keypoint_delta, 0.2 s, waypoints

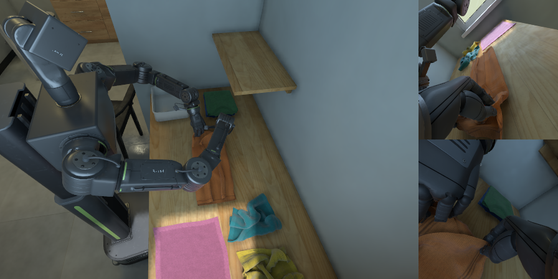R 68 806 691, 0 100 0, 4 0 100, 0, tips 13 31 104, 19 42 106, 4 42 107, -11 38 102, -24 40 92. L -54 805 674, 0 100 0, -42 0 91, 0, tips 12 -30 105, 17 -43 106, 7 -43 105, -11 -39 103, -23 -39 92. Base. Camera 864, 1 78 62, 100 -2 0

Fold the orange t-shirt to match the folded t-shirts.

R503480476500500499500500499t504533482i496479489m501487492r500500500l500500500 L504480475501499495497499504t505462478i498520490m498510495r500500499l500500500 B500500500
